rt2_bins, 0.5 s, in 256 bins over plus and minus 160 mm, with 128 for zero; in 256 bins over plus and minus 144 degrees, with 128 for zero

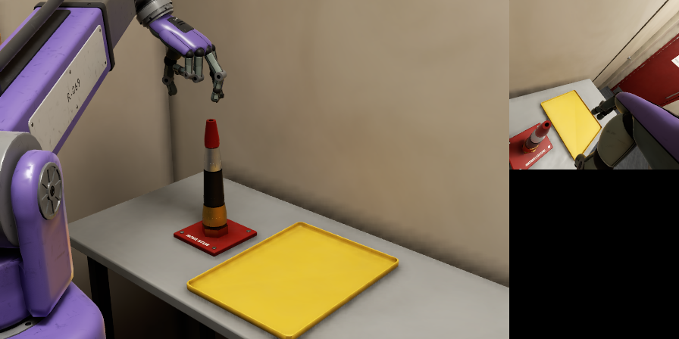R 544 349 1124, 0 1 -100, 49 -87 -1, 71, tips 15 5 122, 24 91 122, 7 91 123, -8 31 77, -18 32 69. Base. Camera -109 -681 1483, 56 73 -39, 79 -61 -1

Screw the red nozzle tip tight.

0 128 128 127 128 128 128 0 128 120 128 128 134 125 128 136 127 128 128 128 128 128 128 128 128 128
